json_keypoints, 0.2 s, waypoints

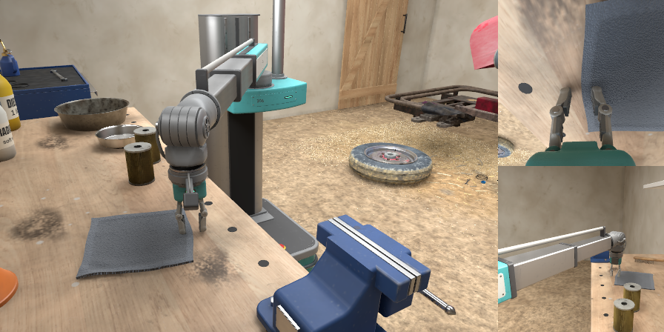R 807 -555 897, 1 0 -100, -25 -97 -1, 25. Camera 1400 -751 1281, -81 44 -39, 47 88 -1
{"arm": {"points": [806.2, -555.9, 1017.1, 812.6, -533.6, 897.2, 801.4, -577.0, 897.0]}}

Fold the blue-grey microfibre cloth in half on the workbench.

{"arm": {"points": [804.3, -554.7, 1013.3, 810.9, -533.3, 893.3, 799.7, -576.7, 893.3]}}
